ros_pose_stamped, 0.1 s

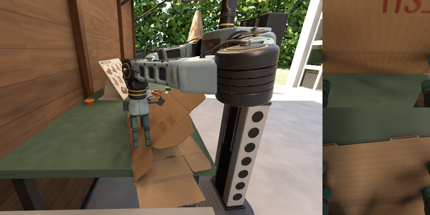R 409 -95 795, 0 0 -100, -100 -5 0, 112, tips 18 -66 131, 19 66 131, -19 66 131, -19 -66 131. L 426 214 844, -1 -1 -100, -13 99 0, 112, tips 18 67 130, 19 -68 131, -19 -66 131, -19 66 131. Base. Camera 408 702 1122, -11 -93 -35, -99 11 1
right_pose: {position: {x: 0.4085, y: -0.0953, z: 0.7945}, orientation: {x: -0.723, y: 0.691, z: 0.001, w: 0.000}}
right_gripper: {position: 0.1117}
right_thumb: {thumb_x: 0.0183, thumb_y: -0.0660, thumb_z: 0.1308}
right_index: {index_x: 0.0186, index_y: 0.0661, index_z: 0.1312}
right_middle: {middle_x: -0.0186, middle_y: 0.0660, middle_z: 0.1311}
right_ring: {ring_x: -0.0186, ring_y: -0.0664, ring_z: 0.1311}
left_pose: {position: {x: 0.4261, y: 0.2136, z: 0.8435}, orientation: {x: 0.066, y: -0.998, z: 0.002, w: 0.005}}
left_gripper: {position: 0.1117}
left_thumb: {thumb_x: 0.0180, thumb_y: 0.0667, thumb_z: 0.1301}
left_index: {index_x: 0.0186, index_y: -0.0685, index_z: 0.1307}
left_middle: {middle_x: -0.0186, middle_y: -0.0659, middle_z: 0.1309}
left_ring: {ring_x: -0.0186, ring_y: 0.0661, ring_z: 0.1312}
base: {forward: 0.0000, left: 0.0000, turn_left: 0.000}

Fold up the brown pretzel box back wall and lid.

right_pose: {position: {x: 0.4083, y: -0.0956, z: 0.7872}, orientation: {x: -0.723, y: 0.690, z: 0.001, w: -0.001}}
right_gripper: {position: 0.1015}
right_thumb: {thumb_x: 0.0177, thumb_y: -0.0631, thumb_z: 0.1320}
right_index: {index_x: 0.0186, index_y: 0.0623, index_z: 0.1328}
right_middle: {middle_x: -0.0186, middle_y: 0.0594, middle_z: 0.1329}
right_ring: {ring_x: -0.0186, ring_y: -0.0614, ring_z: 0.1331}
left_pose: {position: {x: 0.4169, y: 0.2120, z: 0.8260}, orientation: {x: 0.062, y: -0.998, z: -0.001, w: 0.000}}
left_gripper: {position: 0.1052}
left_thumb: {thumb_x: 0.0185, thumb_y: 0.0658, thumb_z: 0.1305}
left_index: {index_x: 0.0186, index_y: -0.0638, index_z: 0.1324}
left_ring: {ring_x: -0.0186, ring_y: 0.0657, ring_z: 0.1307}
base: {forward: 0.0001, left: -0.0001, turn_left: 0.000}
